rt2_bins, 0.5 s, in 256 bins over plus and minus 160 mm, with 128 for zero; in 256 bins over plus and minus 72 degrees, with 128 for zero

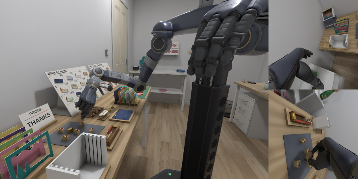R 537 -256 79, 50 -9 -86, 18 98 0, 8, tips 15 30 124, 16 61 126, 7 44 63, -10 42 56, -22 41 51. L 395 262 359, 0 0 -100, -100 0 0, 96, tips 15 12 123, 21 -106 124, 4 -106 125, -13 -107 122, -28 -104 102. Base. Camera 666 400 384, -53 -81 -26, -84 55 2

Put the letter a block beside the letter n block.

0 87 190 133 128 128 179 255 128 128 128 128 128 128 128 128 128 127 130 127 128 128 128 128 128 128 128 128 128 0 128 128 128 128 128 128 128 128 128 128 128 128 128 128 128 128 128 128
